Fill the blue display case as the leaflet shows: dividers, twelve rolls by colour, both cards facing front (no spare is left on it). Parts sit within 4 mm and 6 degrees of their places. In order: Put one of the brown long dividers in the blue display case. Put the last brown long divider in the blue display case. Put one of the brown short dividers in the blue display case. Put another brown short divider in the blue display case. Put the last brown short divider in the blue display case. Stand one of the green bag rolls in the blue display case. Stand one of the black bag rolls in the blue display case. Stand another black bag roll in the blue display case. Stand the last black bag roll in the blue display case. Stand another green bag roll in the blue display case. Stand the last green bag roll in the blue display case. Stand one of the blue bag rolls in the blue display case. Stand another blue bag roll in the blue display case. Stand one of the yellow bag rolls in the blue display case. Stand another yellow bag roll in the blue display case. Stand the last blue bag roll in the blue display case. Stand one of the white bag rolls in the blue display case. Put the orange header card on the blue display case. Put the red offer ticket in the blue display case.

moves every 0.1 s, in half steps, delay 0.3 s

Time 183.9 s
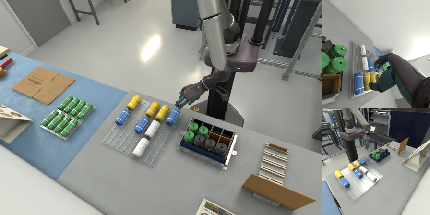C551 R508695405465593514412473462052t515513624i523581626m506581625r490540566l478539559e534581457

R456590561454580484500e430558499
R465576548457572492500e438558494
R477560535464560501500
R487542520473542505500
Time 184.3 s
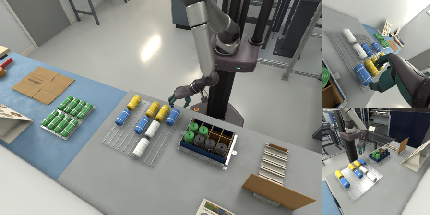C551 R501710415483599500403483515052t515513624i523581626m506581625r490540566l478539559e522589458

R494532511483526504500
R499520504492512503500
hold
hold
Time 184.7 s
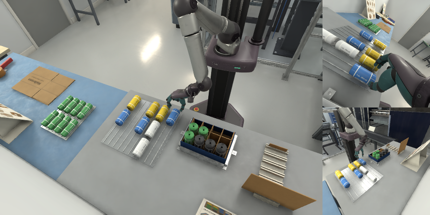C551 R497719419481597488411488545052t515513624i523581626m506581625r490540566l478539559e515597456

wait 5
R502498500
hold
hold
R502514502
R502530502500502500500
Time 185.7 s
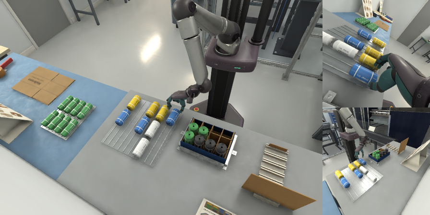C551 R497720418480597487412488547052t515513624i523581626m506581625r490540566l478539559e514598455

R502542502
R500540502
R500536502
R500530502
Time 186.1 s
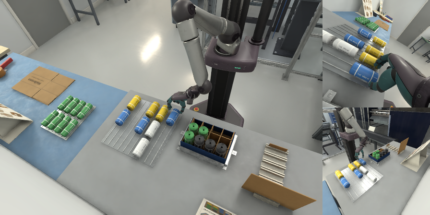C551 R498724419480597487413488547052t515513624i523581626m506581625r490540566l478539559e513602452

R502520502
hold
hold
hold
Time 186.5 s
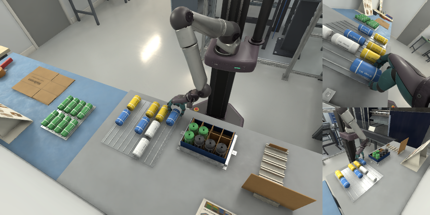C551 R497730419480597487413488547052t515513624i523581626m506581625r490540566l478539559e511607449

Rt500506500i500494500m500494500
Rt500503500i500499500m500498500
Rt501514498i500494499m500494498r500500498l501500499
Rt502523495i499489498m500489497r500500497l501500497
Rt503532491i499484497m500484495
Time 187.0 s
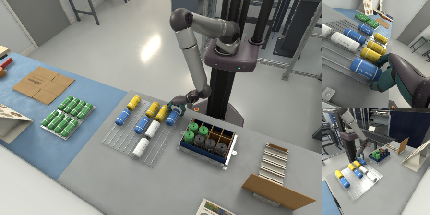C551 R498730419479597487413488547048t515516624i524579626m506578625r490540566l478539559e511607449

Rt503530491r500500497
Rt503532490i498481496m499482495r500500497l501500498
Rl501500498
Rr500500497l500500498
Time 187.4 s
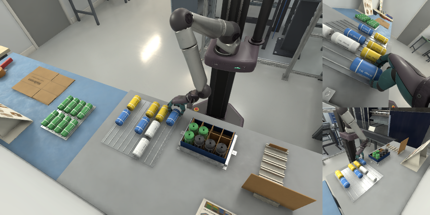C551 R498730419479597487413488547042t515520624i524577625m507577625r490540563l479539557e511607449

Rl500500498
hold
Rr500501497l500501498
R500496502
R502478502
R502458500502498500500r500501499l500501499
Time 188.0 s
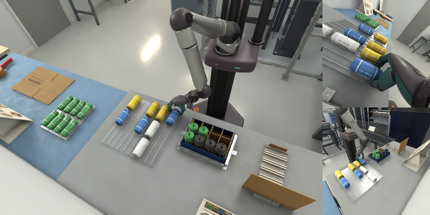C551 R497730419479597487413488547041t515520624i523576625m506576625r490540559l479540553e511607449

R504438499507492507500e524456515
R509430495516484514500
R520416487529470528500t502533489r500502499l500501499
R533408476541456538500
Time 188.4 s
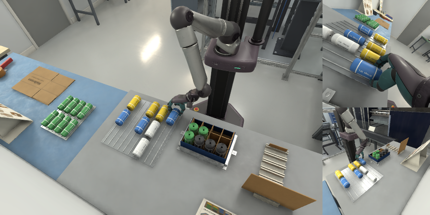C551 R498726419479597487412488547041t515520624i523576625m506576625r490541557l478541552e513602451

R549404464549446545500
R558408455552442547500
R563416448552440547500e577486440
R568424444552438547500
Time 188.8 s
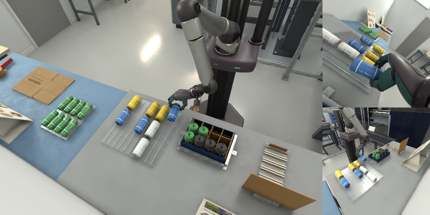C551 R501712416465594499409467525041t515520624i523576625m506576625r490543556l478542551e524595446

R568434442552438545500
R570442441551438545500
R571452439553438543500
R569460437553438541500
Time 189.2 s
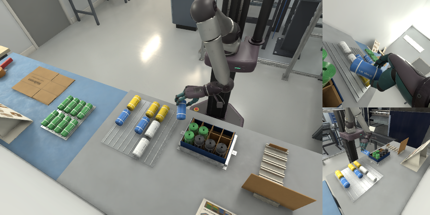C551 R510697408439579509421442479041t514520624i523576625m506576625r490543556l478542551e537592436

R569468437553438541500
R567474436553438541500
R567482434555438542500e548492488
R566488432555438542500
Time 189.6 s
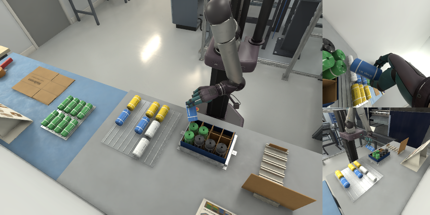C551 R521688396419558505452440436041t514520624i523576625m506576625r490543556l478542551e549591430

R566498432557440540500
R563506434555442540500
R559512439552448537500
R549514448544454532500
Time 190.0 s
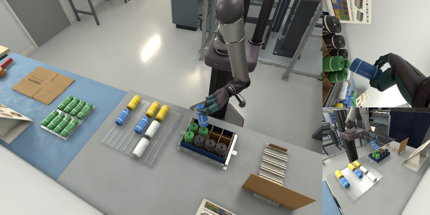C551 R533685384408538489494459409041t514520624i523576625m506576625r490543556l478542551e557590428

R536512460535464525500
R524510475524474517500
R510506487515486510500
hold
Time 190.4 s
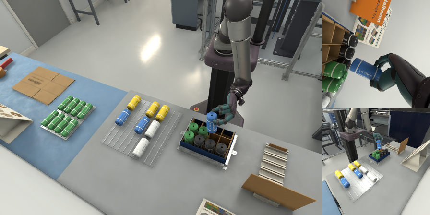C551 R542686373407523470528490405041t514520624i523576625m506576625r490543556l478542551e563588428

R500500500502498500500
R499498504
hold
R499502504
